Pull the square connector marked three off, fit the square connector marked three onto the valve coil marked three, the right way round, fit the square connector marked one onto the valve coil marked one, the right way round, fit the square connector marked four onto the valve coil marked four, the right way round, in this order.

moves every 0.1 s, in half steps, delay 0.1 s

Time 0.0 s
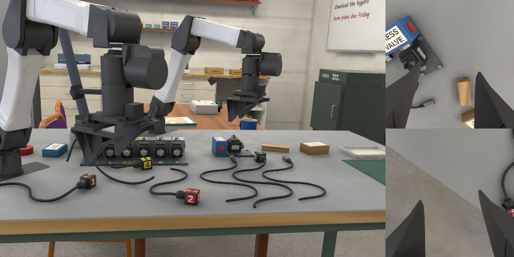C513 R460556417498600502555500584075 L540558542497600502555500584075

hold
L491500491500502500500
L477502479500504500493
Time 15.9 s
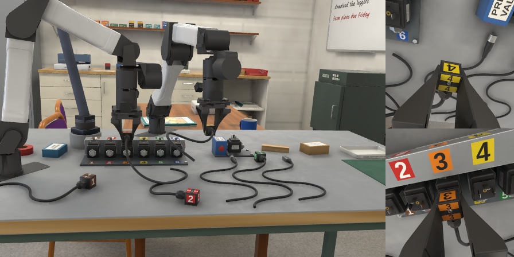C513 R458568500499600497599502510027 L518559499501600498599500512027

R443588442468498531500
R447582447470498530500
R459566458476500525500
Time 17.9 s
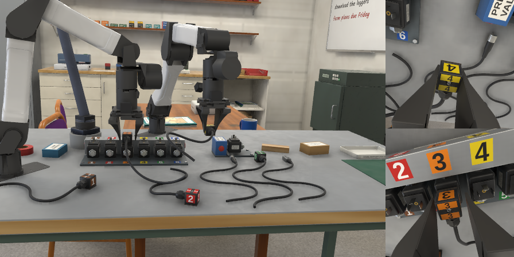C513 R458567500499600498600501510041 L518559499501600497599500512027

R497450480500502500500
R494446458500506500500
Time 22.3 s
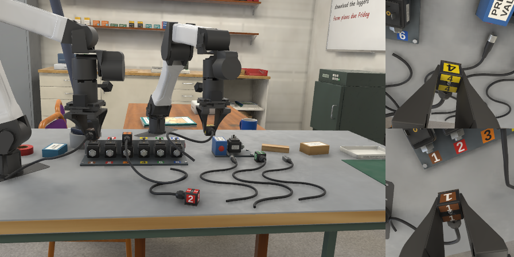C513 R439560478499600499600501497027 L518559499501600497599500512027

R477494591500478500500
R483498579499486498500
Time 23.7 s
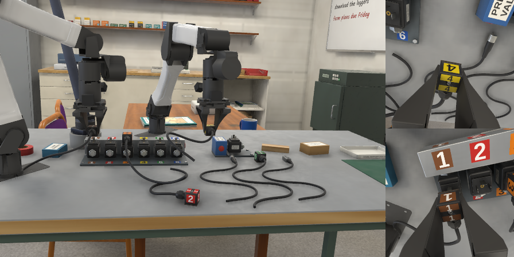C513 R434563497499600498600501510027 L518559499501600497599500512027

hold
hold
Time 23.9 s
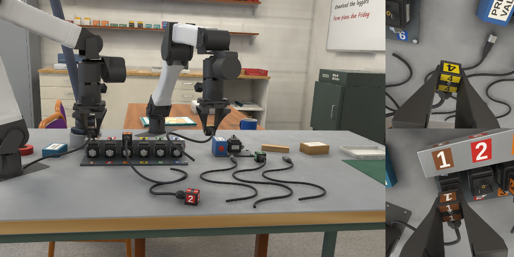C513 R434564497499600498599501510027 L518559499501600497599500512027

R502502499
R504504499
R502506499503498500500
R502508499
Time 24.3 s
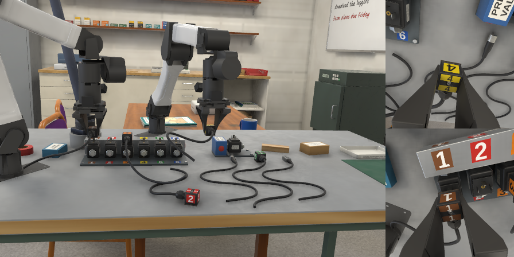C513 R434564497499600498600501510027 L518559499501600497599500512027

R499508498500500500500
R500508500
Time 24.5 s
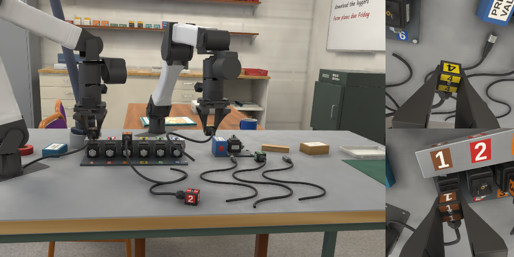C513 R434565497499600499599501511027 L518559499501600497599500512027

R502510499
R502514499
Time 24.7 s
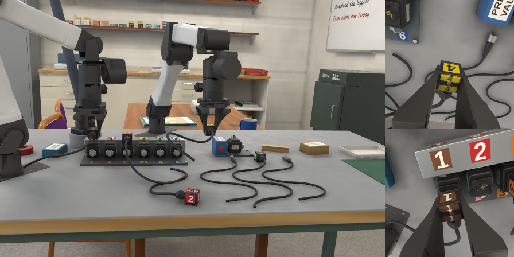C513 R434565497499600499599501510027 L518559499501600497599500512027

hold
hold
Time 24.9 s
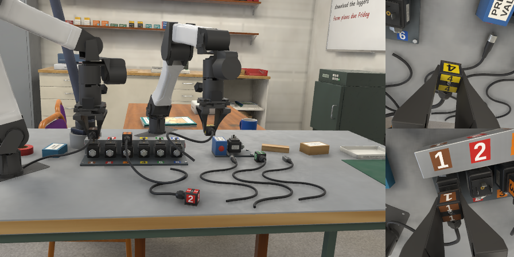C513 R434565497499600499599501510027 L518559499501600497599500512027

hold
R500498497
R499490498
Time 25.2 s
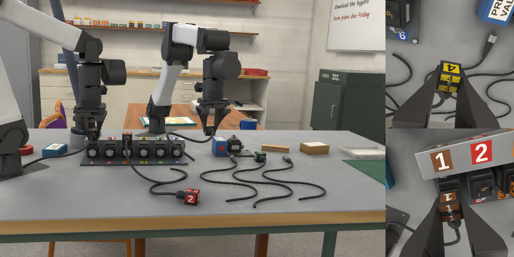C513 R434566497499600500599501510027 L518559499501600497599500512027

R500488497
R502492499
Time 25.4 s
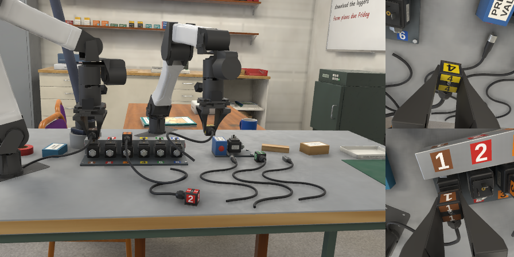C513 R434565497499600499599501510027 L518559499501600497599500512027

hold
R503500498
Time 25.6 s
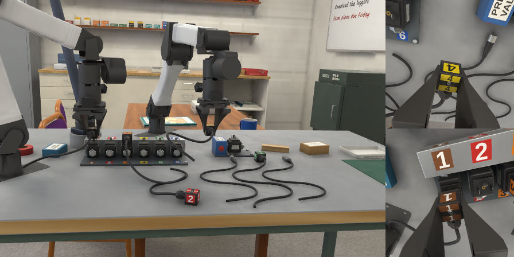C513 R434564497498600499599502510027 L518559499501600497599500512027

R503504498
R502506499
R500508497
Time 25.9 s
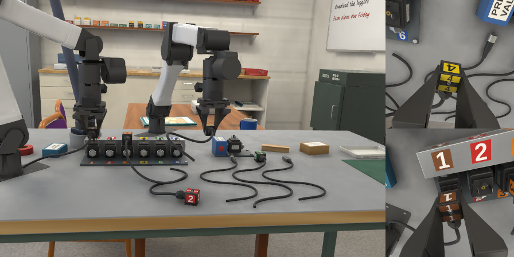C513 R434565497499600499599501510027 L518559499501600497599500512027

R499510498
R499510498
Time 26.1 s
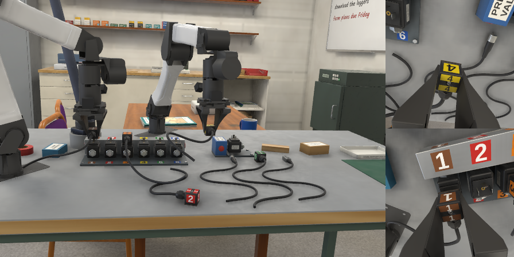C513 R434565497499600499599501510027 L518559499501600497599500512027

R499510498
hold
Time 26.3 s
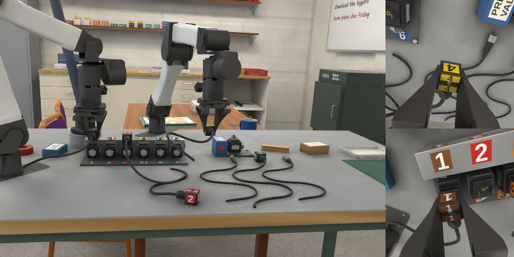C513 R434566498499600499599501510027 L518559499501600497599500512027

hold
R492518489494500505500
R485528479489500508500
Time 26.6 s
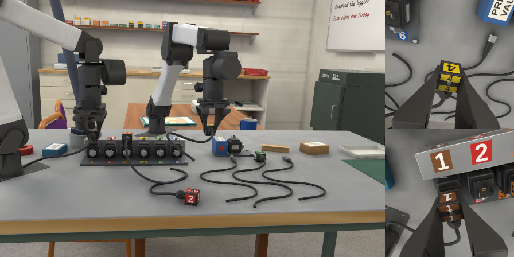C513 R434566498499600499599501510027 L518559499501600497599500512027

R478540474484498512500
R471548467479498515500
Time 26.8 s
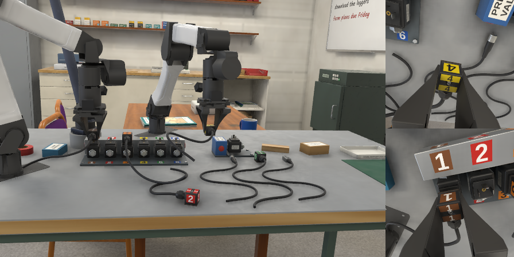C513 R434566497499600499599501510027 L518559499501600497599500512027

R465554459476500518500
R460560452473500520500
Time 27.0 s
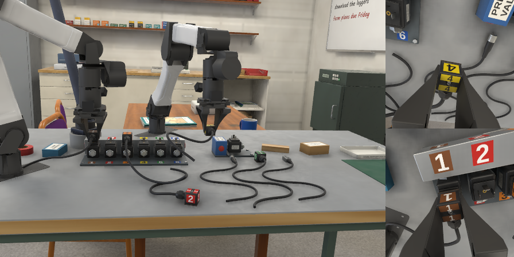C513 R434567497499600498599501511027 L518559499501600497599500512027

R454566444470500524500
R449570440467498526500
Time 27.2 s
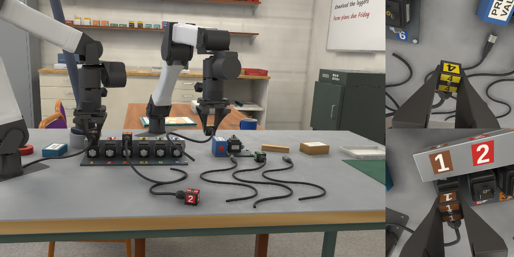C513 R434568497499600498599501511027 L518559499501600497599500512027

R449562440
R452558444
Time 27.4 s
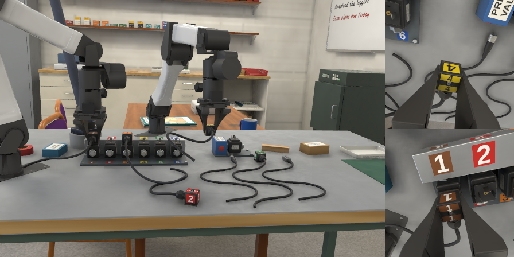C513 R434568498499600500599501511027 L518559499501600497599500512027

R464544457476500518500
R473532470482500513500
R484520482490500507500
R495508494497500502500
R504494505503500498500
R511482512508500494500
R512480513509500491500
R512480513
hold
R514480512
R511482512507500492500
R508490504504500495500
R502498496499500498514
R500500497
R499500498500500500500
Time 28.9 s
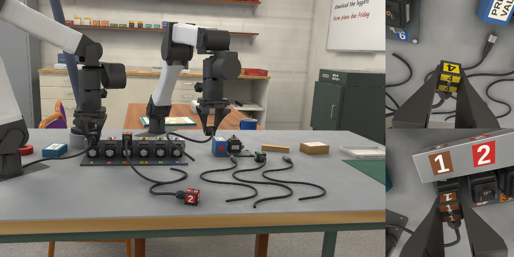C513 R434568497499600499599501510036 L518559499501600497599500512027

hold
R499498498
R499484498
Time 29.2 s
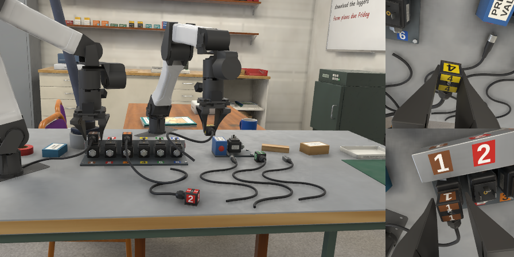C513 R434568497499600499599501510041 L518559499501600497599500512027

R499464496
R502444486
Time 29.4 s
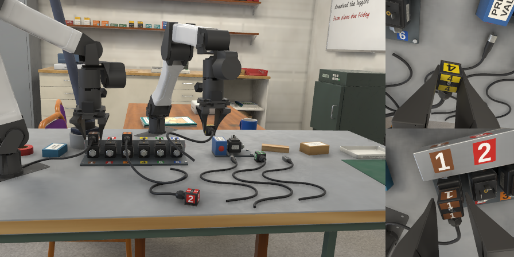C513 R434567497499600499599501510041 L518559499501600497599500512027

R505438469502496499509
R507452435501490502500
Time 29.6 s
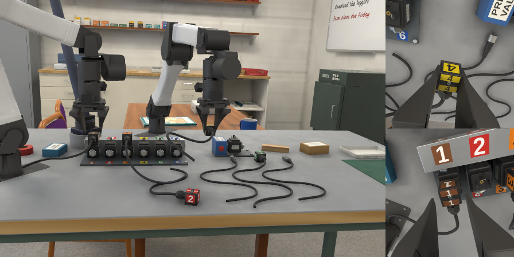C513 R434561495499600499599501511041 L518559499501600497599500512027

R508470403501486502521
R510486384501482502500
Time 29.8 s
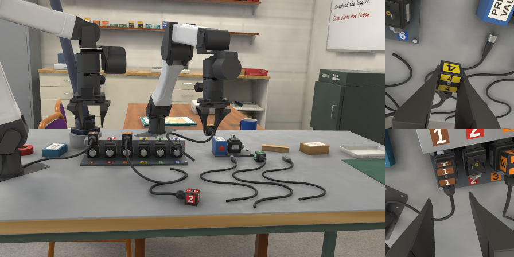C513 R435557488499600499599502514061 L518559499501600497599500512027

R510492381500480500510
R510494381502478499500
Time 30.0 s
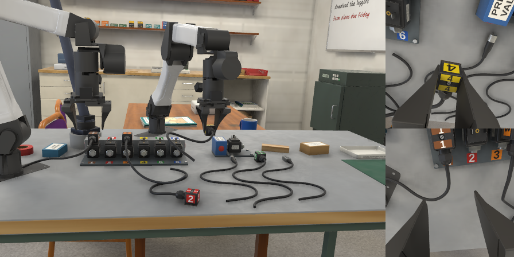C513 R436556476498600499598502520073 L518559499501600497599500512027

R509496380503478500500
R511500379501478502500
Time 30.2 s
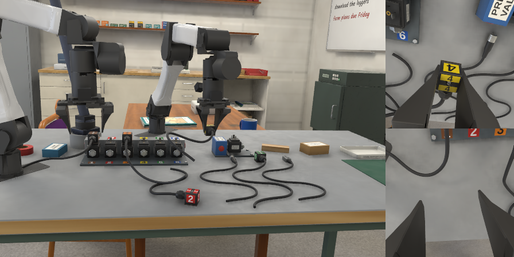C513 R438556464499600499596501527074 L518559499501600497599500512027

R513502375501480502500
R513502382503482500500
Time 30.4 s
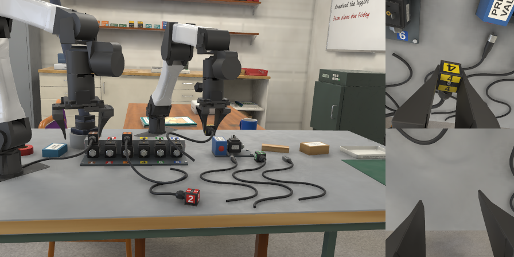C513 R439556452498600499594502534074 L518559499501600497599500512027

R514502393503484500500
R511500420
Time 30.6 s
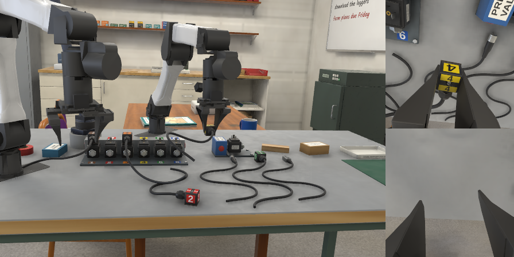C513 R440556440498600500592502540074 L518559499501600497599500512027

R507500445500496500500
R505500469
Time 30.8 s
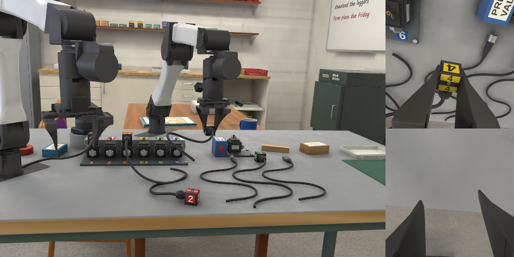C513 R441556433498600500591502542074 L518559499501600497599500512027

hold
hold
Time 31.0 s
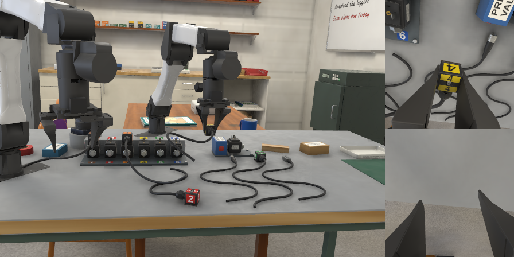C513 R441556431498600500591502542074 L518559499501600497599500512027

hold
L486500501500500500500
L466500505503500500500
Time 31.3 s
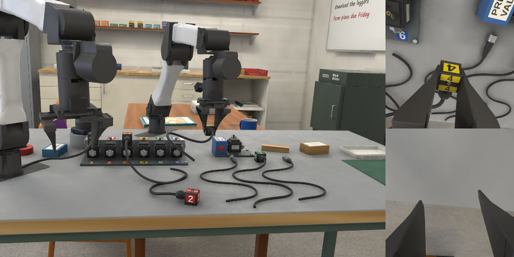C513 R441556431498600500591502542074 L517559499501600497599500511027

L437498509
L413494509503500500500
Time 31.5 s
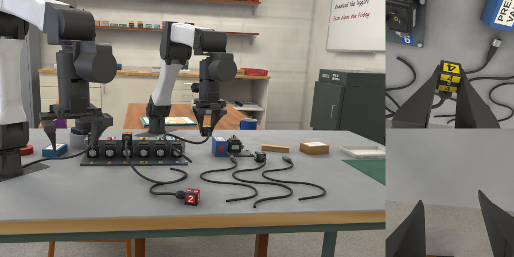C513 R441556431498600500591502542074 L514560500500600499599500512027

L395490512503500500500
L387490515504500502500
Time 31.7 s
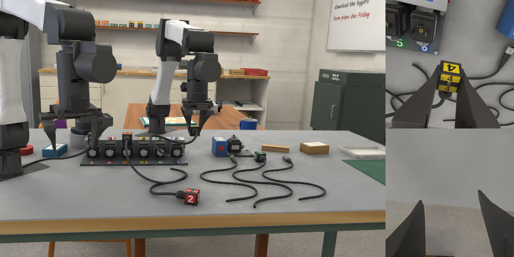C513 R441556431498600500591502542074 L504560501500600500599500511027

L386490516504498502500
L387492515504498502500
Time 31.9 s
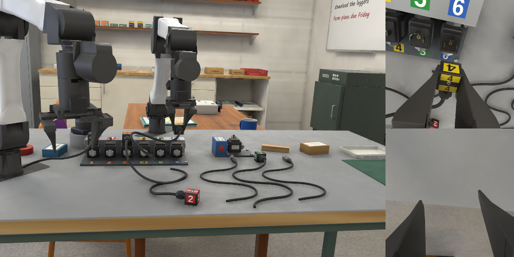C513 R441556431498600500591502542074 L493559502499600502599501511027

L396496514
L413500514503500500500
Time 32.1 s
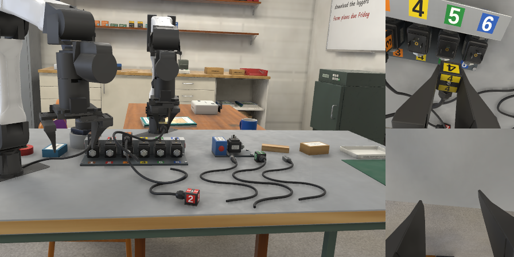C513 R441556431498600500591502542074 L482559504498600503599501512027

L437506511
L460512507
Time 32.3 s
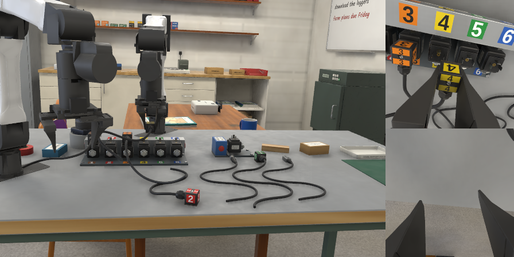C513 R441556431498600500591502542074 L474559505499600504599501512027

L478508504
L491502501
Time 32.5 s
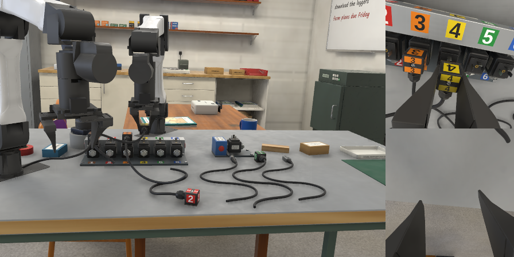C513 R441556431498600500591502542074 L471561506499600505599501512027

hold
hold
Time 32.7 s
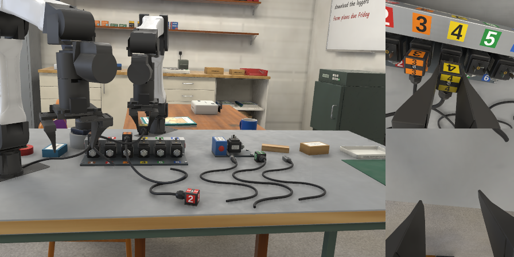C513 R441556431498600500591502542074 L470561506499600505599501512027

hold
hold
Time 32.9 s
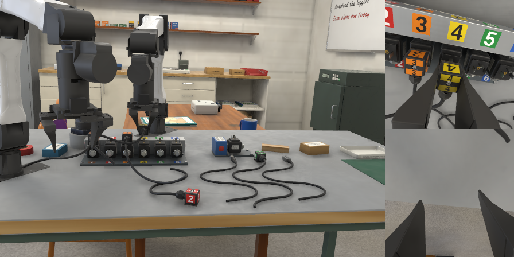C513 R441556431498600500591502542074 L470561506499600505599501512027

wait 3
L500500497498498501500
L505506496
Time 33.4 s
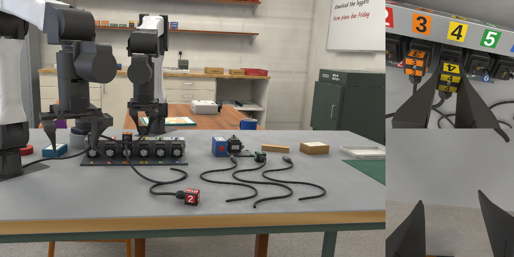C513 R441556431498600500591502542074 L471561506499600505599501512027

L503508498
L503510498500500503500
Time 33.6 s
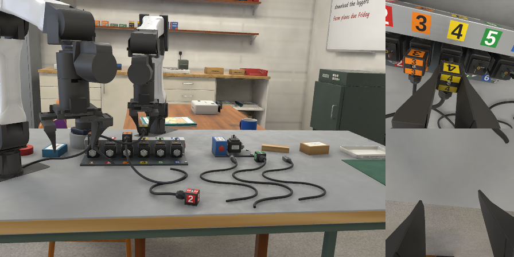C513 R441556431498600500591502542074 L471562505499600505599501512027

hold
hold
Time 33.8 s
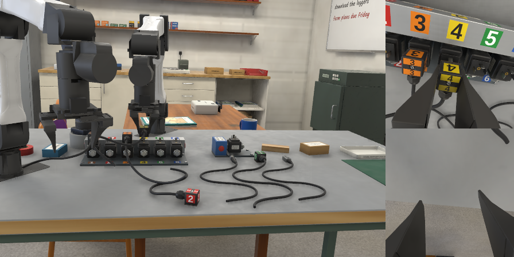C513 R441556431498600500591502542074 L471563505498600504599502512027

hold
L500506500
L498510501
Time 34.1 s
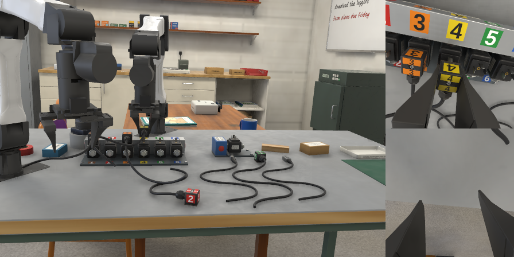C513 R441556431498600500591502542074 L471563505498600504599502512027

L498512501
L502510499500500500500
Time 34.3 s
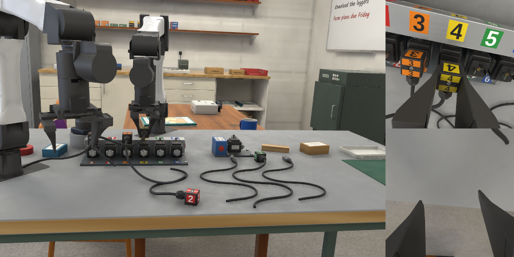C513 R441556431498600500591502542074 L471563505498600504599502512027

L499508498
L500508500
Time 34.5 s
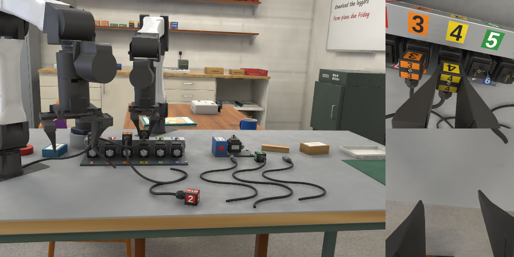C513 R441556431498600500591502542074 L471564505498600504599502512027

L500510500
L500510500
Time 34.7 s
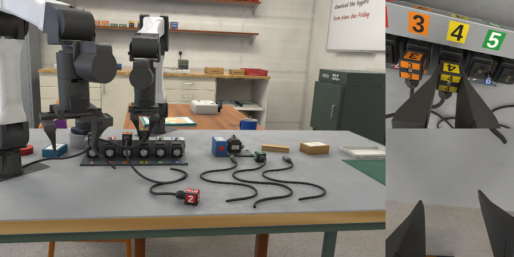C513 R441556431498600500591502542074 L471565505498600504599502512027

hold
L498510501
hold
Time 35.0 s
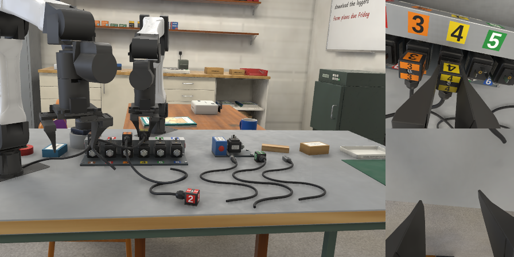C513 R441556431498600500591502542074 L471565505498600504599502512027

hold
L502524499
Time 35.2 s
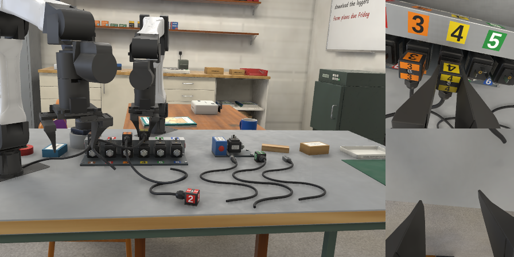C513 R441556431498600500591502542074 L471565505498600504599502512027

L499538498503502498500
L498550497506502498500
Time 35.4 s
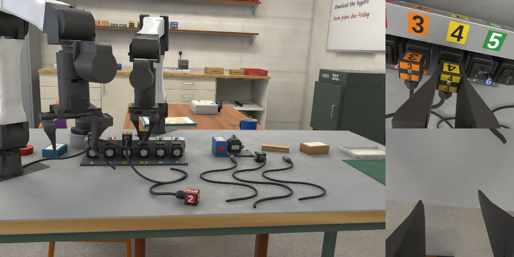C513 R441556431498600500591502542074 L471565505498600504599502512027

L502562496
L502576496509500499500
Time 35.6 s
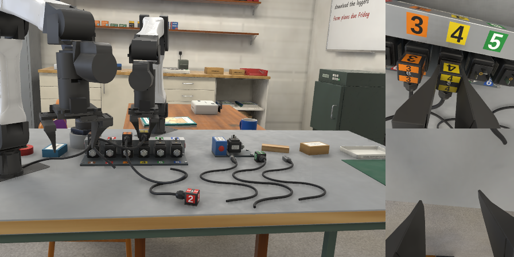C513 R441556431498600500591502542074 L471566505498600504599501512027

L500586497510502497500
L504596499
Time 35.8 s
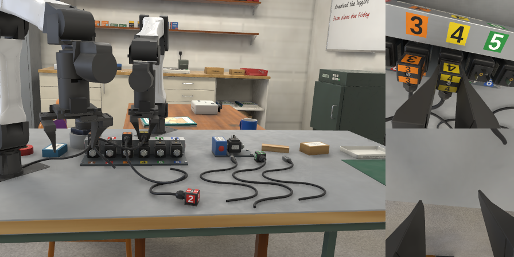C513 R441556431498600500591502542074 L471567505498600504599501511027

L504606499513500498500
hold
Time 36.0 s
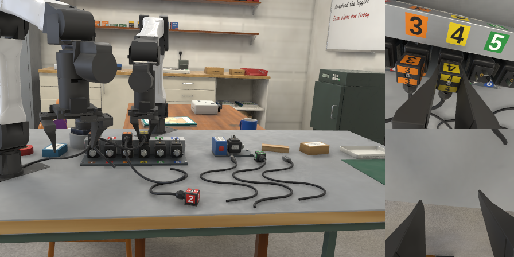C513 R441556431498600500591502542074 L471568505499600503599501512027

L503596500
L503576500509500499500
